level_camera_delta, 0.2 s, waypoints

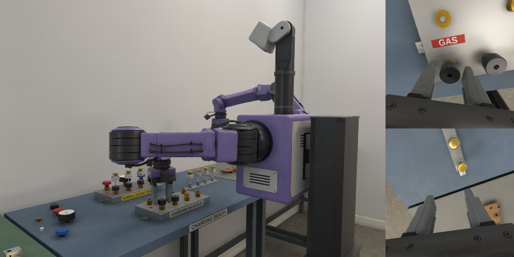R 153 167 1578, 0 100 0, -63 0 78, 50. L -115 336 1050, 0 100 0, 88 0 47, 44. Base. Camera 405, 0 6 100, 100 0 0

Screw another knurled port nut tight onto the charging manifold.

R500500500 L500500500500432500500
